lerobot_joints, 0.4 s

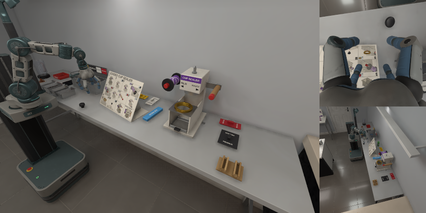R joints -4 -43 11 97 -23 67 -59, 431 335 191, -8 13 -99, -61 78 15, 102, tips 0 -60 157, 62 0 158, 0 62 157, -63 0 158. Torso joints 593. Base. Camera 1414 -274 647, -43 74 -52, 86 51 2
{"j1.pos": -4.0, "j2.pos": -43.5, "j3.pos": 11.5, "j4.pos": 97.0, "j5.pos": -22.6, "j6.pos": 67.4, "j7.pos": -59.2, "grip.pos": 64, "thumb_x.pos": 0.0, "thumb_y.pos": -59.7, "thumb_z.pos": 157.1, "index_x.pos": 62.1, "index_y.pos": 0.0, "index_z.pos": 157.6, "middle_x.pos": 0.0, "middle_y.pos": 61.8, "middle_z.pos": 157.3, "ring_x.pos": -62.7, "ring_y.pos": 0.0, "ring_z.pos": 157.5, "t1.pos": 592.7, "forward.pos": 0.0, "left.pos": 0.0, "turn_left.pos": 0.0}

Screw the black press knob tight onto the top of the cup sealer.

{"j1.pos": 4.7, "j2.pos": -49.7, "j3.pos": 6.8, "j4.pos": 121.0, "j5.pos": -27.7, "j6.pos": 43.9, "j7.pos": -57.3, "grip.pos": 44, "thumb_x.pos": 0.0, "thumb_y.pos": -46.2, "thumb_z.pos": 157.2, "index_x.pos": 42.9, "index_y.pos": 0.0, "index_z.pos": 157.7, "middle_x.pos": 0.0, "middle_y.pos": 42.6, "middle_z.pos": 157.4, "ring_x.pos": -43.5, "ring_y.pos": 0.0, "ring_z.pos": 157.6, "t1.pos": 592.7, "forward.pos": -0.1, "left.pos": 0.0, "turn_left.pos": 0.0}
